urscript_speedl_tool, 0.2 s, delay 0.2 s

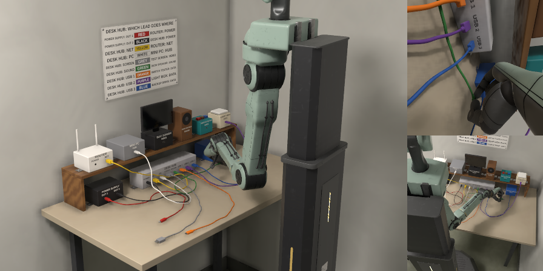R 84 953 2448, 47 72 51, -68 -7 73, 0, tips 22 44 128, 24 68 130, 8 53 75, -14 51 68. Base. Camera 1760, 0 32 95, 100 0 0

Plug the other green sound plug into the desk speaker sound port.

speedl(in_tool([-0.022, -0.042, -0.074, -0.41, 0.05, -0.45]), a=5)
rq_move(255)
set_thumb([0.003, 0.020, -0.015])
set_index([0.004, -0.021, -0.015])
set_middle([0.000, 0.000, 0.000])
set_ring([0.000, 0.000, 0.000])
set_base([0.000, 0.000, 0.00])
